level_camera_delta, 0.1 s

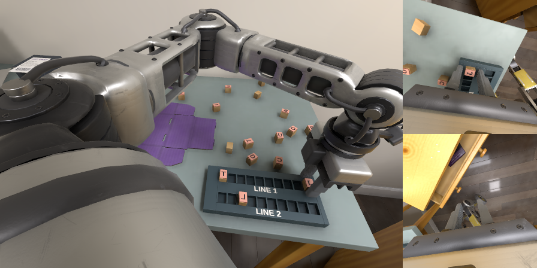R 403 269 -246, 0 100 0, -12 0 -99, 34. L 227 346 196, 0 100 0, -13 0 -99, 34. Base. Head 54 46. Camera 382, 0 72 70, 100 0 0

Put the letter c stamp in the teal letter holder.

L499487503500500500500 B500500500
